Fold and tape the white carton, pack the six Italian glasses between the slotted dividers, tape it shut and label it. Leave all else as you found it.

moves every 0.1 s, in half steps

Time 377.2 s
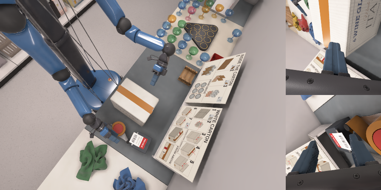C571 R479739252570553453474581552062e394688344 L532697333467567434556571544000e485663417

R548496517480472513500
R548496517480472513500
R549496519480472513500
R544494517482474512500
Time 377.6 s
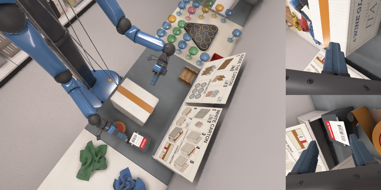C571 R490739256574554460456584532062e398687340 L532697333467567434556571544000e485663417

R526496511489484509500
hold
R501498502500498500500
hold
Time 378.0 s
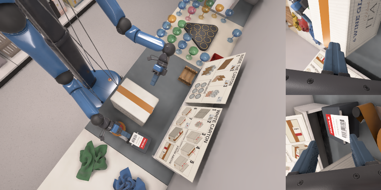C571 R493738257575554463451584524062e400686339 L532697333467567434556571544000e485663417

hold
R510518497502502499497
R521538493502502499496
R525544491
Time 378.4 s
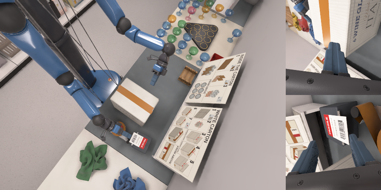C571 R495742257575554463452584525062e402685336 L532696334467567434556571544000e485663417

R525538491
R525530491
R524522489
R523518487
